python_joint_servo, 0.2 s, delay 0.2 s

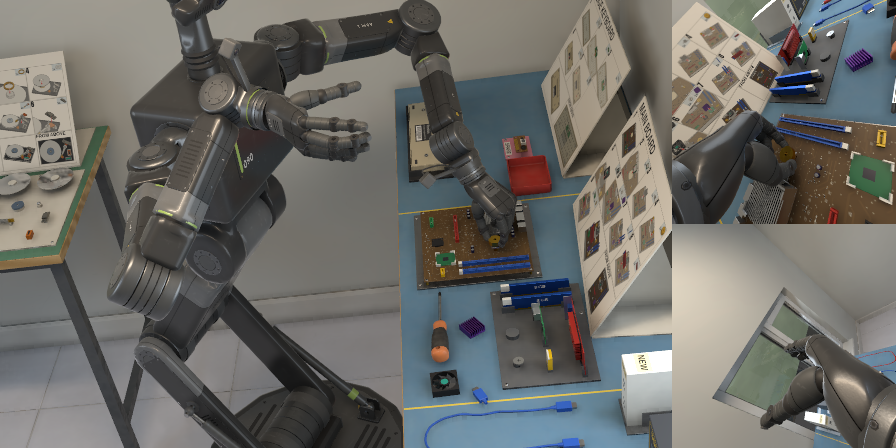R joints 93 62 -43 129 -140 89 -32, 456 -267 651, 87 49 1, 49 -87 -5, 96, tips 15 -12 123, 21 106 124, 4 106 125, -13 107 122, -28 104 102. L joints 75 55 -107 108 34 -41 62, 456 209 46, 0 1 -100, -94 34 0, 10, tips 16 -29 124, 15 -64 125, 7 -44 66, -10 -40 59, -21 -41 53. Torso joints 355. Base. Camera 1125 -1437 1435, -43 68 -59, 89 43 -16
right.servo_j([1.625, 1.077, -0.750, 2.259, -2.450, 1.561, -0.566])
right.gripper.move(0.096)
right.move_thumb(0.015, -0.012, 0.123)
right.move_index(0.021, 0.106, 0.124)
right.move_middle(0.004, 0.106, 0.125)
right.move_ring(-0.013, 0.107, 0.122)
right.move_little(-0.028, 0.104, 0.102)
left.servo_j([1.306, 0.961, -1.874, 1.892, 0.595, -0.709, 1.083])
left.gripper.move(0.010)
left.move_thumb(0.016, -0.029, 0.124)
left.move_index(0.015, -0.064, 0.125)
left.move_middle(0.007, -0.044, 0.066)
left.move_ring(-0.010, -0.040, 0.059)
left.move_little(-0.021, -0.041, 0.053)
torso.move(0.355)
base.move(0.000, 0.000, 0.000)

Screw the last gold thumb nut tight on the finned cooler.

right.servo_j([1.621, 1.079, -0.751, 2.262, -2.452, 1.559, -0.563])
left.servo_j([1.390, 0.967, -1.979, 1.837, 0.759, -0.511, 0.810])
left.gripper.move(0.012)
left.move_thumb(0.016, -0.027, 0.124)
left.move_index(0.015, -0.066, 0.126)
left.move_middle(0.007, -0.044, 0.067)
left.move_ring(-0.010, -0.040, 0.060)
left.move_little(-0.021, -0.039, 0.054)
torso.move(0.356)
